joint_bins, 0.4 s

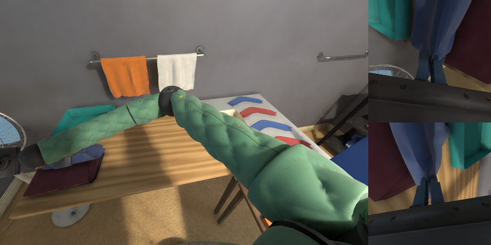R joints 81 -15 -103 87 45 -89 18, 632 424 916, 61 0 -79, 79 0 61, 7. L joints 76 94 -99 119 -128 38 -46, 633 619 916, 61 0 -79, -79 0 -61, 7. Torso joints 729. Base. Camera 142 -7 1493, 71 -16 -69, -21 -98 1

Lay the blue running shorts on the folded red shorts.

124 125 119 135 116 123 142 11 122 135 118 134 96 112 152 11 128 128 128 128
